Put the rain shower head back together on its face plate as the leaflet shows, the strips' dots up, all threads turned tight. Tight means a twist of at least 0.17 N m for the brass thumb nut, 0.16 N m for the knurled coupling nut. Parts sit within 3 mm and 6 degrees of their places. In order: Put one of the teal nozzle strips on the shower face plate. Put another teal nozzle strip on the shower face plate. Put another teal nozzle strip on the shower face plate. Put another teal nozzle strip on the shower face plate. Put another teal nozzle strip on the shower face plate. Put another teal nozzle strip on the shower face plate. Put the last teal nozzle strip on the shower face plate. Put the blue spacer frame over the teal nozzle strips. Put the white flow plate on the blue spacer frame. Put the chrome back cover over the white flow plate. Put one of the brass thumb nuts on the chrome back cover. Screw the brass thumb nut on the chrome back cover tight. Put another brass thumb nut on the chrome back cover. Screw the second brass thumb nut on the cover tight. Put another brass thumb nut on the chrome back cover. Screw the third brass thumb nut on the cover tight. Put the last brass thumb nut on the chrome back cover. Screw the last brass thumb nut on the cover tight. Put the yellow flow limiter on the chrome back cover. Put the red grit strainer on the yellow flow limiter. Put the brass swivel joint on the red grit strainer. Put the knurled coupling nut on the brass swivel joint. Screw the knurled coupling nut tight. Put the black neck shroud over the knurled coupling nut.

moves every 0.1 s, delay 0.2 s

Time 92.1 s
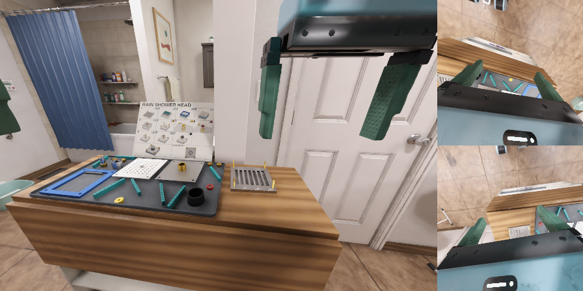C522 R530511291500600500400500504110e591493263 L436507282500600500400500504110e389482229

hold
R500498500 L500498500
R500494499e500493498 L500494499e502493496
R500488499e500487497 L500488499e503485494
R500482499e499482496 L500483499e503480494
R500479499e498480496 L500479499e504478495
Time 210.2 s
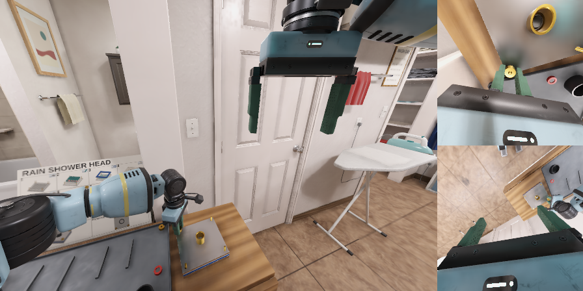C522 R530515309500600500400500504110e588496272 L464624350500600499474499403022e408557297

L500500500500553500500e500499500
L500500500500552500500
L500500500500552500500
L500500500500553500500e500499500
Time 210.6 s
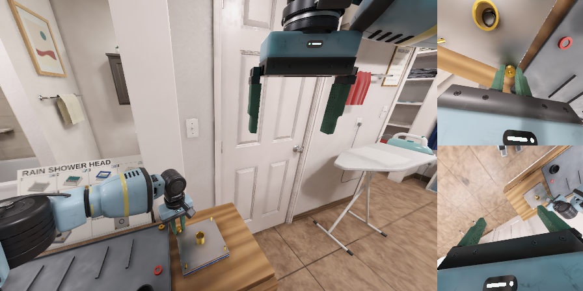C522 R530515309500600500400500504110e588496272 L464624350500600500413500451022e408557297

L500500500500553500500
L500500500500552500500
L500500500499552500500e500499500
L500500500499553500500
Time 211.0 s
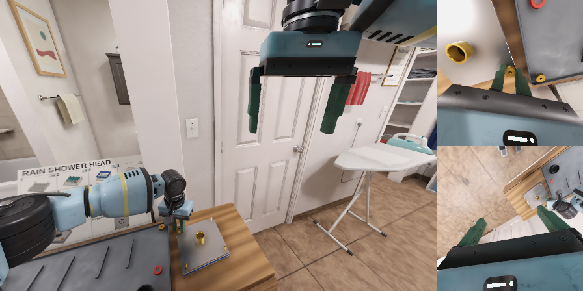C522 R530515309500600500400500504110e588496272 L464624350500600500404500527022e408557297

L500500500500553500500
L500500500500553500500e500499500
L500500500500553500500
L500500500500552500510
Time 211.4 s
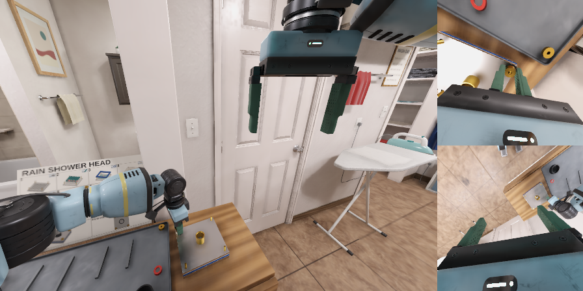C522 R530515309500600500400500504110e587496272 L463623350500600500452500588022e408557297

L500500500499538500509
L500500500499517500500
L500500500500489500500e500497500
L500500500501462500500
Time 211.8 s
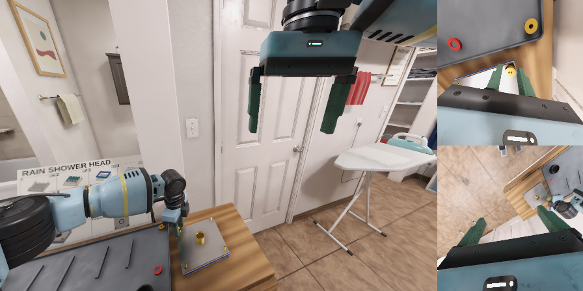C522 R530515309500600500400500504110e588496272 L463624350500600500521500598031e408557297

L500500500501446500500
L500501500500442500500e501499500
L500500500500442500500
L501499501500441500500
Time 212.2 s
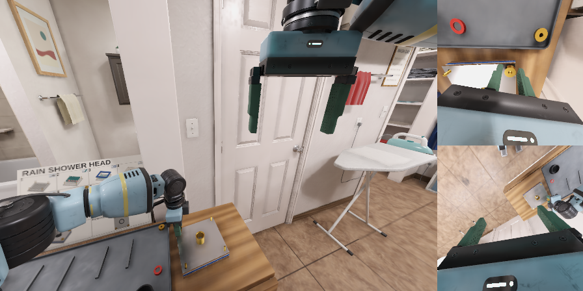C522 R530515309500600500400500504110e587496272 L464624350500600500476500597031e408557297

L500501499500441500500e499500500
L500500500500442500500
L500499500500442500500
L500500500500441500500e500499500
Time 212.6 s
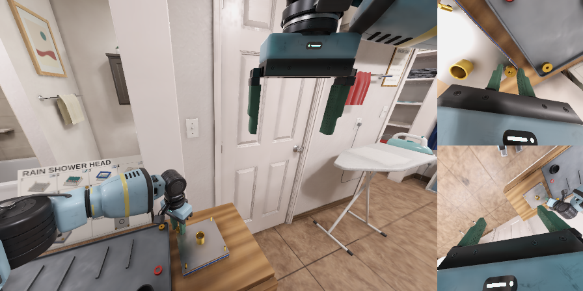C522 R530515309500600500400500504110e588496272 L464624350500600500410500543031e408557297

L500501500500441500500
L500500500500442500500
L500500500500442500500e500499500
L500500500501442500500
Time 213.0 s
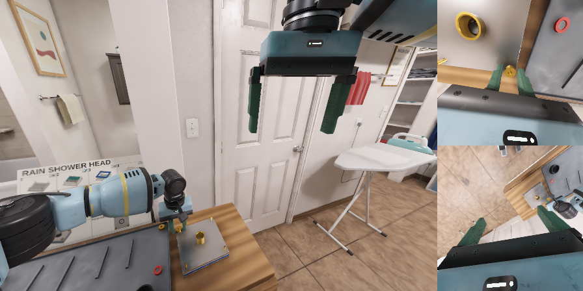C522 R530515309500600500400500504110e588496272 L464624350500600500405500468031e408557297

L500499500501441500500
L500500500500441500500e500500500
L500500500500457500500
L500500500500481500500
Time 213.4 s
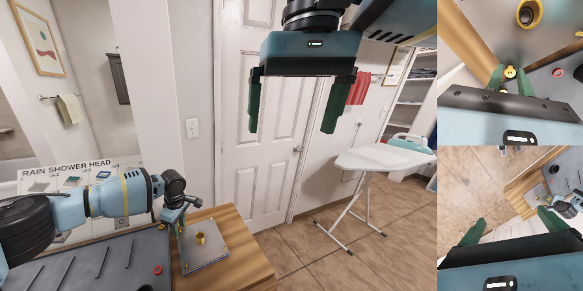C522 R530515309500600500400500504110e587496272 L464624350500600500474500403031e408557297

hold
hold
L500500500500500500469
hold
